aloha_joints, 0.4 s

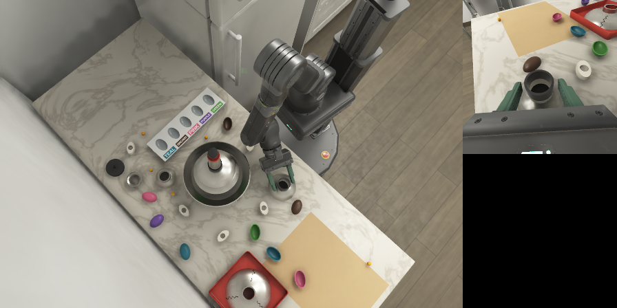R joints -10 42 118 100 51 22, 363 237 44, 20 81 -55, 97 -24 0, 65. Torso joints 412. Camera 672 336 1266, -17 -24 -96, -81 59 0
[-0.168, 0.739, 2.068, 1.746, 0.896, 0.390, 0.59, 0.412]

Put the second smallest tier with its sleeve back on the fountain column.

[-0.170, 0.752, 2.063, 1.754, 0.896, 0.380, 0.36, 0.412]
